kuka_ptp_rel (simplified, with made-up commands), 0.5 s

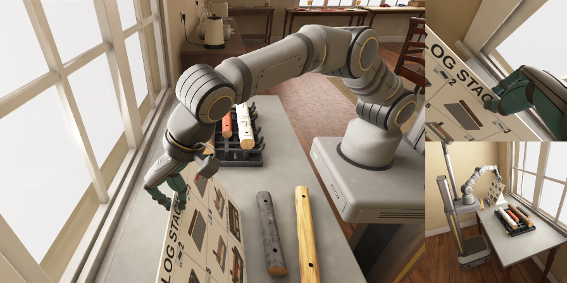R joints -26 46 12 52 -24 63 39, 564 288 1035, -24 -1 -97, 97 1 -24, 1, tips 13 29 105, 18 44 106, 4 44 106. Torso joints 575. Base. Camera 488 584 1373, 2 -83 -56, -100 -2 -1

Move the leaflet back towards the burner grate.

PTP_REL {A1 -0.42, A2 -7.49, A3 0.08, A4 10.03, A5 0.13, A6 -2.00, A7 2.65}
GRIP(0.0)
SET_thumb({thumb_x 0.8, thumb_y 8.5, thumb_z -3.0})
SET_index({index_x -0.9, index_y -7.1, index_z -2.8})
SET_middle({middle_x 0.0, middle_y -4.3, middle_z -0.7})
